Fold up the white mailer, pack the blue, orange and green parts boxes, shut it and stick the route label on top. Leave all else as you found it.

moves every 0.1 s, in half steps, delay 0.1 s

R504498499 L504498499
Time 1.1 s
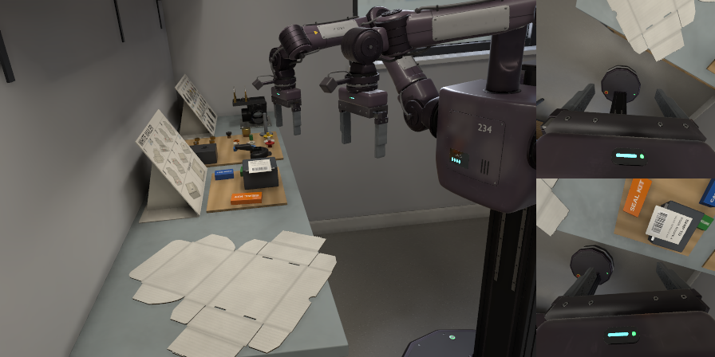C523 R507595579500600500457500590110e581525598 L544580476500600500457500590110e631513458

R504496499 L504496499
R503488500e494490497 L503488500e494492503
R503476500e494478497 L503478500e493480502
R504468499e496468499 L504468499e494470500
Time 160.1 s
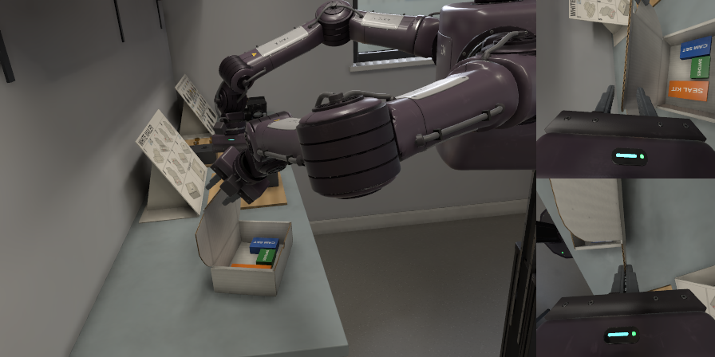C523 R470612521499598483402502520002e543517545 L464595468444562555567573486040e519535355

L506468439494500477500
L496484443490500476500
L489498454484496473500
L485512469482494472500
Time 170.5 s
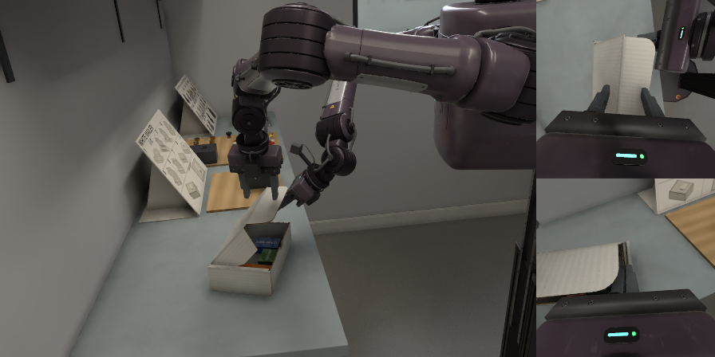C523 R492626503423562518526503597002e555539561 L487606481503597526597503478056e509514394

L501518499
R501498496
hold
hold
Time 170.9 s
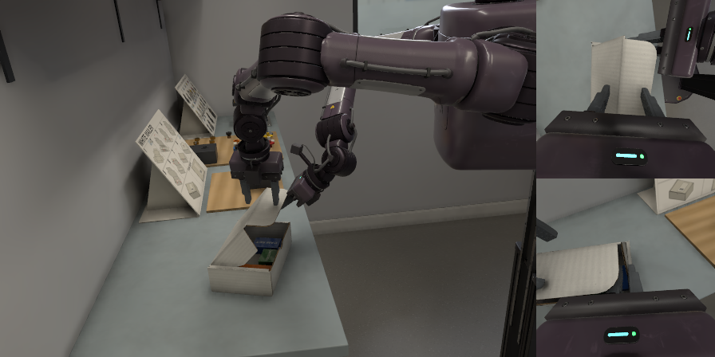C523 R492626503423561518526504597014e555539561 L487609481503596526597503478056e508517396

hold
R506496497
R520484494
R532474492501498499506e527516521
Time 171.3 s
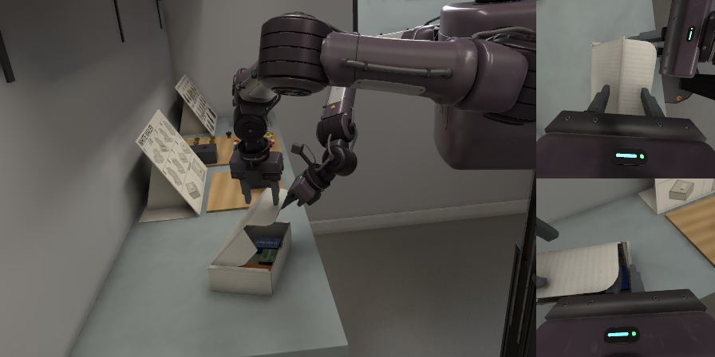C523 R493625503423561518526504597014e555539561 L487610481503596526597503478056e508517396

R530474501501488493500e532486528
R523482511501476487513e535450530
R513488518501470484500e552454539
R507492518500468483520e569480541
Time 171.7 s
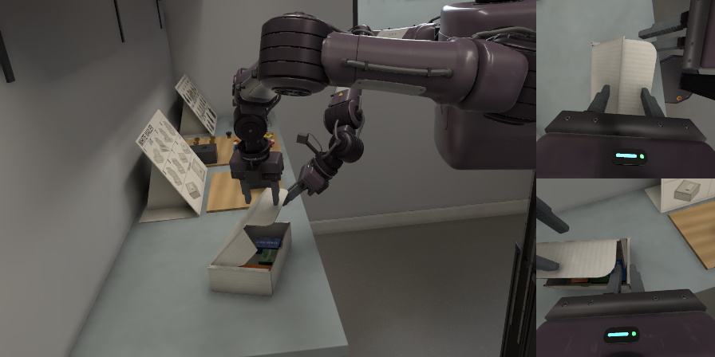C523 R498620504426566509513502599018e562535567 L487609481503596526597503478056e508517396

R506494520500468483500e571498538
R506494520501468484507e560496527
R507496521501468484500
R506494520500468483506
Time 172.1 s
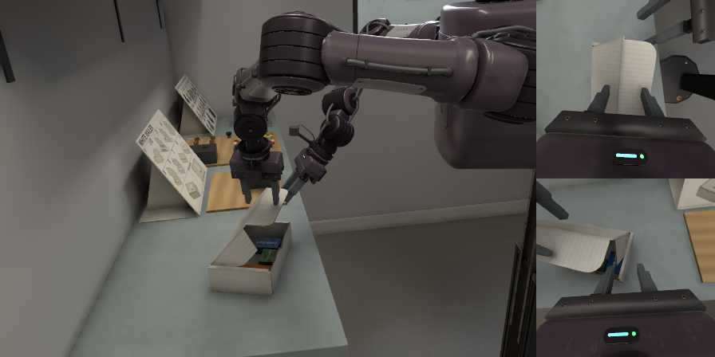C523 R499619509435575492489501599041e577532576 L487609482503596526597503478056e508517396

R505496518501468484500
R502496516503468486506
R499500510503466486500 L503500497
R494504506503464489504
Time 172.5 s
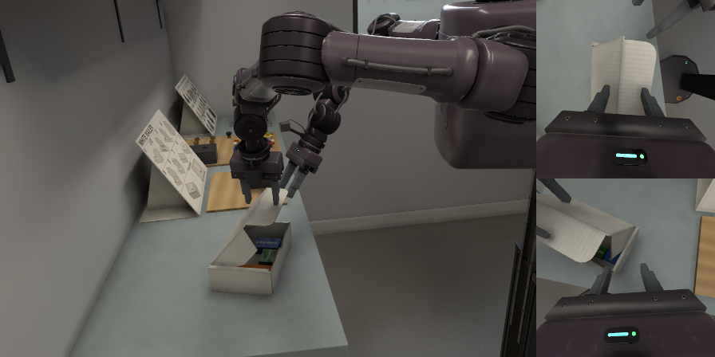C523 R500619513448582478464503593053e584529578 L487609482503596526597503478056e508517396

R491508497504464493500
R489512492506466497505
R486514489504466499500e462490485
R486514489504464499504
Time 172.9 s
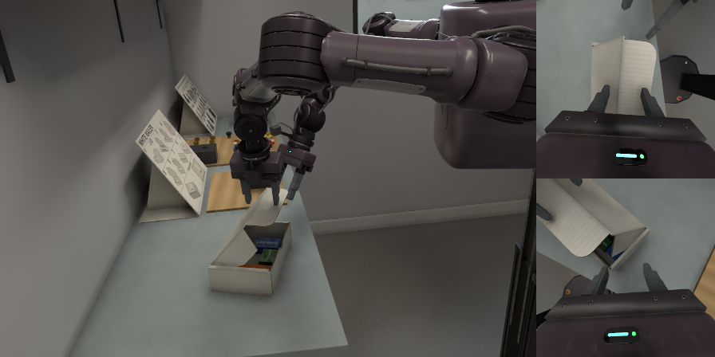C523 R497621513460585467440502580062e580528577 L487610482503596526597503478056e508517396

R484512490506464500500
R484514490506464500505
R486514489506464497500
R487514490506464497504
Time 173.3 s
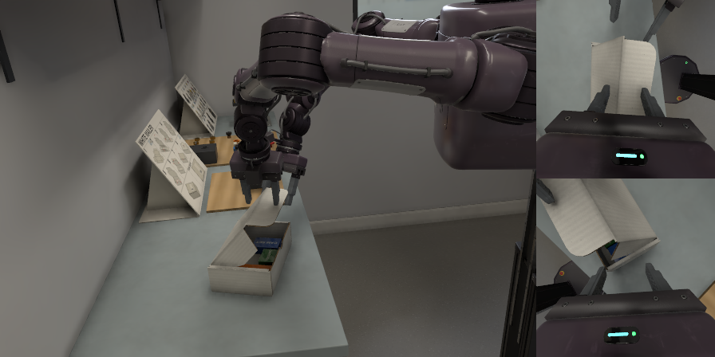C523 R493625511471587460420500560071e572526573 L487610481503596526597503478056e508517396

R486514492506466500500
R484514490506466500505
R484516490504464499500
R486522492504466499500e456520468
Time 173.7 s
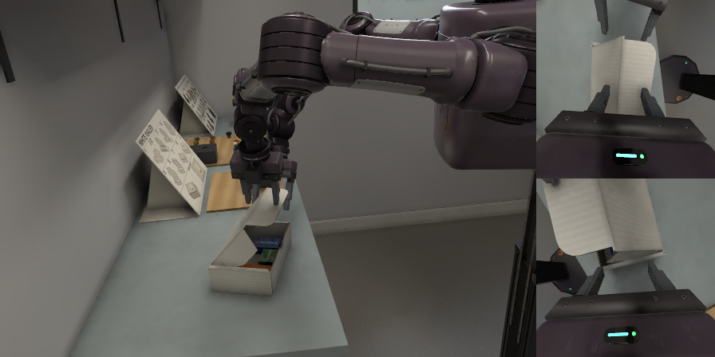C523 R490628510483589457407500536080e562526567 L487610481503596526597503478056e508517396

R491530495504478499500e466530475
R499536496503490500500
R503532497
R504526499
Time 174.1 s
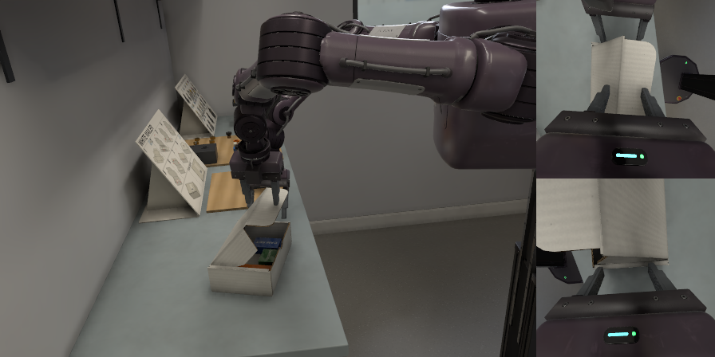C523 R488636509491590457402500521080e555530562 L487610481503596526597503478056e508517396

R501514499
hold
hold
L503510497
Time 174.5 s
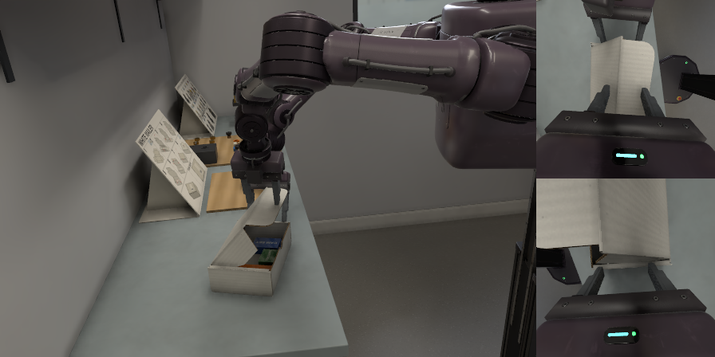C523 R488637509490589456402499521080e555532562 L488609481503596526597503478056e508517396

L506520497500502500500
L508524497500502503500
L510522496500502506500
L508522497503500514500e500504492
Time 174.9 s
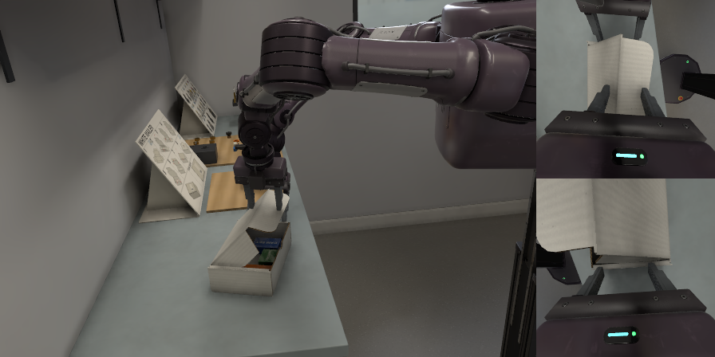C523 R488637509490589456402499521080e555532562 L489613481502596526597504477056e508519396

L506522497506500525500e500504486
L503518497508500527500e500504486
L503516497506500525500
L499518499505500521500
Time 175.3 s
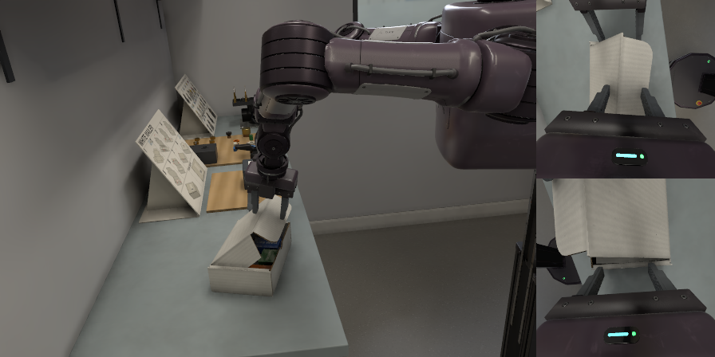C523 R488637509490589456402499521080e555532562 L490618481486594530595522477056e508519393

L494520500503500514500
L490520502503500508500
L489520500501500504500
L486518500500500500500
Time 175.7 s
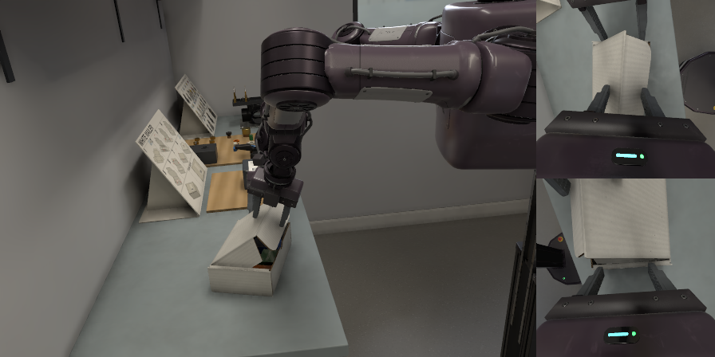C523 R488637509490589456402499521080e555532562 L490622481477592533592531478056e508522393

L484516502497500494500
L484514502497500492500
L486512500498500490500
L492514500
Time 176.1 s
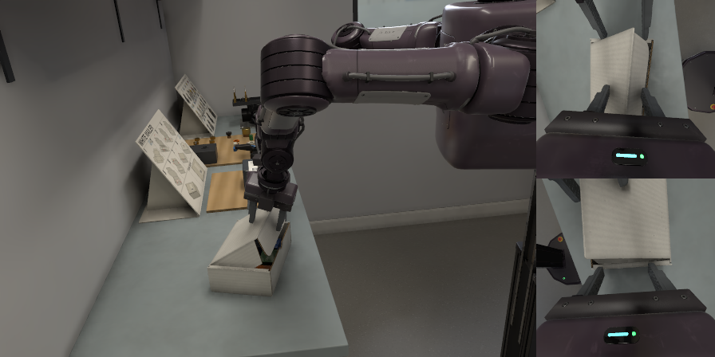C523 R487637509490589456402499521080e555532562 L487625482481593531594526477057e507524395

L496516499500498500500
L499518499502500510497
L503520497503500514500
L506518497504500513496
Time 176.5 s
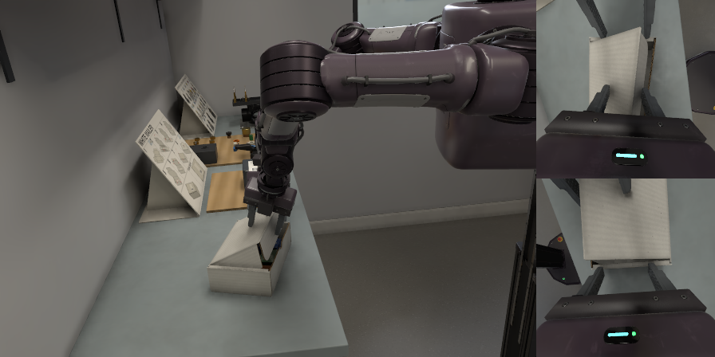C523 R487637509490589456402499522080e555532562 L487628482478592532593530478057e507526395

L506516497503500508510
L510512496499500496512
L514510494495500482524e499502513
L520510494494500477500
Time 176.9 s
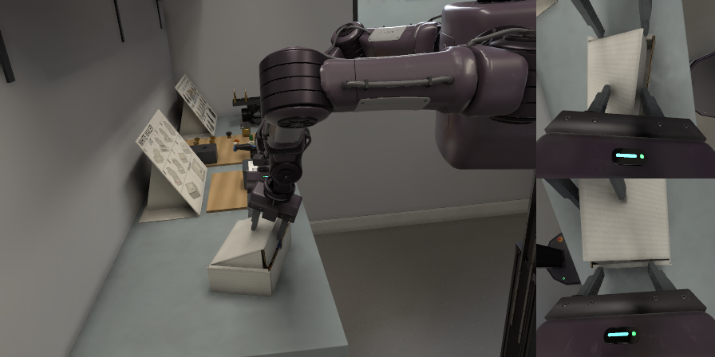C523 R487637509490589456402499522080e555532562 L488630481476591533592532478059e507527394

L517508494494500480518
L520512494495500482500
L514514497497500483500
L514516494497502486500
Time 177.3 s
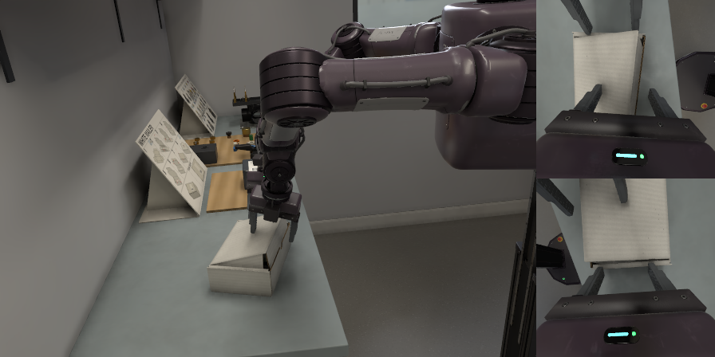C523 R487637509490589456402499522080e555532562 L491632481488595530596519478085e507528396

L513516496497500489500
L510516496497500489500
L508516497
L504514499
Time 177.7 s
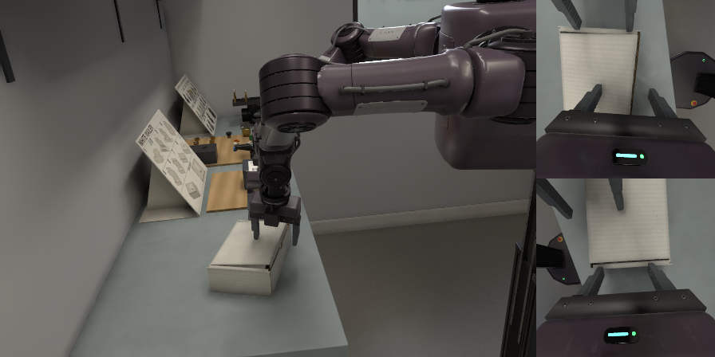C523 R487637509490589456402499521080e555532562 L493635480495596528597512477084e507530397

L504514499
L504510499500500497500
hold
hold
